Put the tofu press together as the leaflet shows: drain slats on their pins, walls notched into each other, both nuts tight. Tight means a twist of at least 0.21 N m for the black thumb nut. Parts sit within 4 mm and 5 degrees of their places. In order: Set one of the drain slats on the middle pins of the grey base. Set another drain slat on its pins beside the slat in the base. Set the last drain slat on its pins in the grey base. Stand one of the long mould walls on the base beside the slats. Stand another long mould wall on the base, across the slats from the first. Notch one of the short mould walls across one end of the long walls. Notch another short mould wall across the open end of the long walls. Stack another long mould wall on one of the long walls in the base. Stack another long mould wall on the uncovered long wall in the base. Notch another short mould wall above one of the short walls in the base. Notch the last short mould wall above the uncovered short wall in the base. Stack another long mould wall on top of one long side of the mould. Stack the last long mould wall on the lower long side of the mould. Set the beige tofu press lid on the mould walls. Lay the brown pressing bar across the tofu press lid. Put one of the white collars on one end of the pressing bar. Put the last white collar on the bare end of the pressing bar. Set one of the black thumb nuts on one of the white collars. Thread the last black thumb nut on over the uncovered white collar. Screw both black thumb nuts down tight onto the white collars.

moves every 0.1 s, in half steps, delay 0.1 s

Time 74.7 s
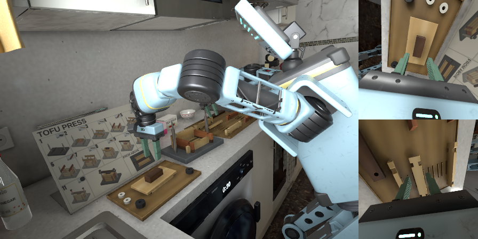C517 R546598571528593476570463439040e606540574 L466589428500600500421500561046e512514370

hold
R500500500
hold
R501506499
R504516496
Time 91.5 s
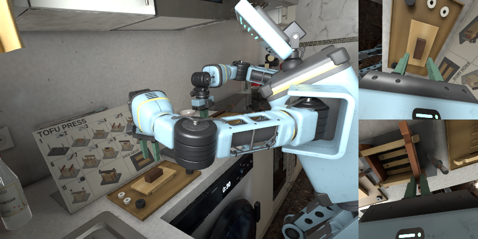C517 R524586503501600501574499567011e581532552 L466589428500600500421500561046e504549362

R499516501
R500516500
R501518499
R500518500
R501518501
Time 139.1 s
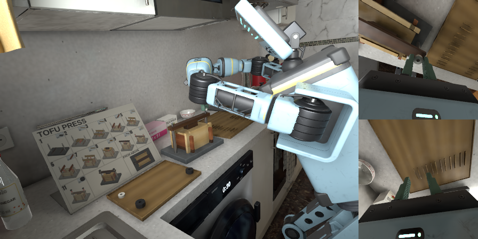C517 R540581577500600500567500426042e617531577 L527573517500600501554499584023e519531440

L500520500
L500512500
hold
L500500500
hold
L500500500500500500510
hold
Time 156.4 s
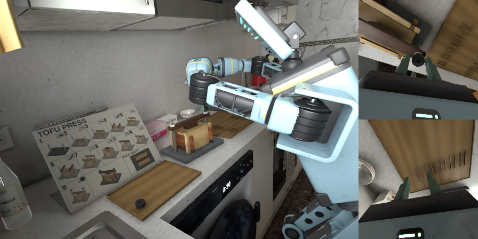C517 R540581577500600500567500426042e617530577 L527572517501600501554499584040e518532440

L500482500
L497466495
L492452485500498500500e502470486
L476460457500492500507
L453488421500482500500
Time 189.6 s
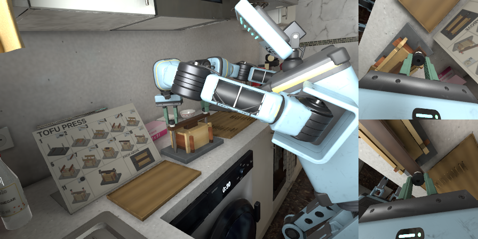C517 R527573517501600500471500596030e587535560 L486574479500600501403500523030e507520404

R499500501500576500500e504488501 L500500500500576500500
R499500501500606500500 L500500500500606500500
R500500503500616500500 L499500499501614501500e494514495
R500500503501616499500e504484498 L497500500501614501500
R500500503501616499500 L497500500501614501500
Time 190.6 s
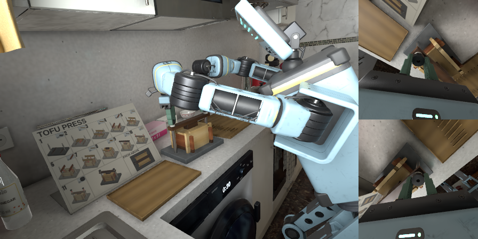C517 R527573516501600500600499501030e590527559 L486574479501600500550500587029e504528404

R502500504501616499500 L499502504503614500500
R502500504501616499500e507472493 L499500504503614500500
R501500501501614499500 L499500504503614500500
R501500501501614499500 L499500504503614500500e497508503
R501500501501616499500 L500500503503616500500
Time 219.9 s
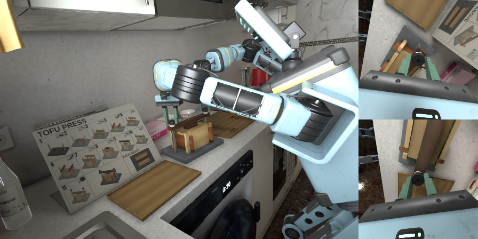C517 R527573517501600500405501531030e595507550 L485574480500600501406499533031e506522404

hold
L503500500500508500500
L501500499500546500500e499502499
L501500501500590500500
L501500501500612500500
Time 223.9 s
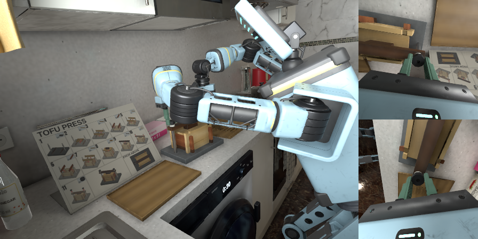C517 R527573517501600500405501531030e595507550 L485574479500600500416500446029e502536405

hold
hold
R501498501500502500518 L503500500500504500518
hold
hold
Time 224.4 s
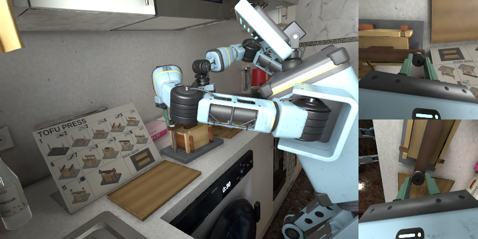C517 R527573517501600500405501532045e595507550 L486574479500600500413500451037e502536405

hold
R499498499 L497498500
R499486499 L499486499
R500470500 L500470500
R506448502500494500500 L500446497500496500500
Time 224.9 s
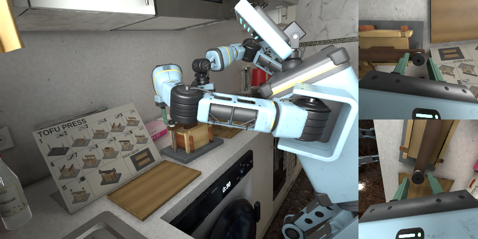C517 R527570517501600500405501532048e595506550 L485571479500600500413500451047e503535406

R514432505500486500500e514490505 L497432492500486500500e511458502
R532440515500466500500e527502527 L487440472500464500500e512448481
R551462527500446500500e539510543 L478462456500444500500e505462464
R563478532501434499500 L473476449500434500500e502480456
R564484530501430499500 L473484449500432500500e503478457
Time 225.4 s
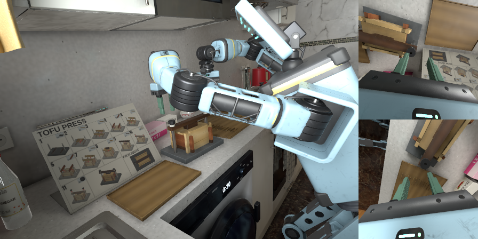C517 R535557521501600500400501502048e601505555 L482559473500600500432500427047e504526402

R561486530500432500500 L474486451500434500500e506476457
R557486529500440500500 L476488455500438500500e505482464
R542490522500454500500 L482490466500454500500
R526494513500472500500 L487494478500472500500
R512498505501486499500 L494498489499488499500
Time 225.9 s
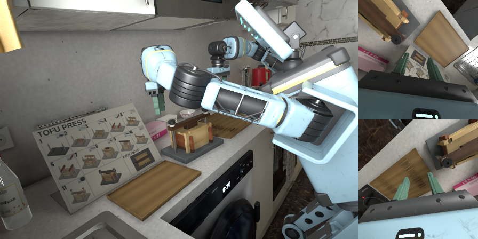C517 R550554528500600501414501450048e615509566 L476555461500600500479500402047e505522392

R503500503 L498500496500496500500
hold
L500500500
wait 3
R500502500
hold
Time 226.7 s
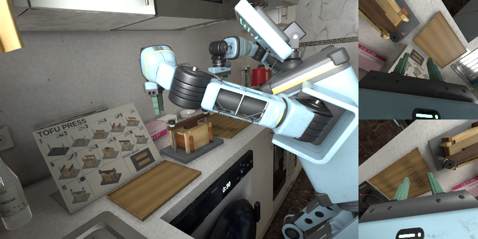C517 R550554528501600501415502448048e615509566 L475555460500600501481500402047e505522391

hold
hold
hold
hold
hold
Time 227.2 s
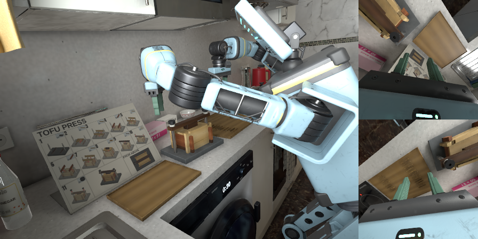C517 R551554528501600501415502448048e615509566 L476555460500600500481500402047e505522391

hold
hold
hold
hold
hold
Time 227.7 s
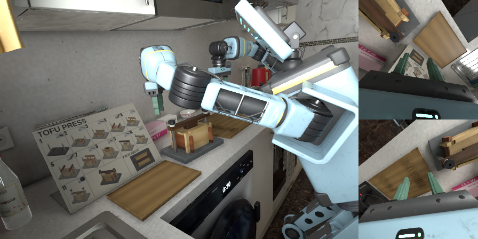C517 R551554528501600501415502448048e615509566 L476555460500600500481500402047e505522391

done
